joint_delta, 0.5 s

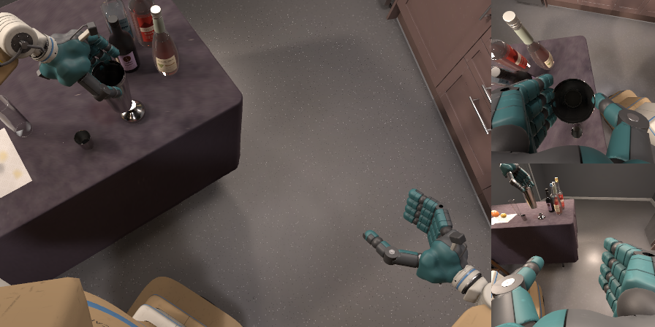R joints 31 40 43 103 -85 0, 619 -352 241, 34 85 -41, 91 -40 -9, 117, tips 0 -74 181, 43 69 184, 14 69 184, -14 69 184, -43 69 184. L joints 12 59 93 -107 76 -116, 554 462 280, 43 -27 -86, -53 -85 0, 74, tips 0 52 180, 43 -48 183, 14 -48 183, -14 -48 183, -43 -48 183. Torso joints 747. Camera 202 -123 1225, 33 15 -93, 52 -85 5

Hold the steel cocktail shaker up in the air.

R458467595495569512498t500501499i500499500m500499500r500499500l500499500 L621345456373602467485t500481497i500508499m500509499r500508499l500508499
